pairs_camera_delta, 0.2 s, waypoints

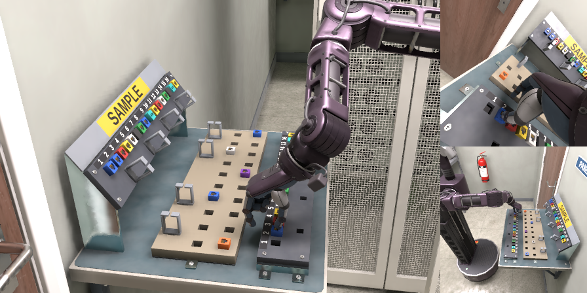R 80 135 902, 4 88 47, -98 -5 19, 20, tips 12 16 104, 13 61 106, 5 37 62, -8 33 55, -18 33 48. Base. Camera 597, -5 -88 -47

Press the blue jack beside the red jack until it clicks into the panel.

position x=+2 y=+12 z=+7 rotation rx=+0.2 ry=+0.1 rz=-0.1 grip=-3 thumb thumb_x=+0 thumb_y=+3 thumb_z=+0 index index_x=+0 index_y=+0 index_z=+0 middle middle_x=+0 middle_y=+0 middle_z=+0 ring ring_x=+0 ring_y=+1 ring_z=+1 little little_x=+1 little_y=+0 little_z=+2 | base forward=+0 left=+0 turn_left=+0.0
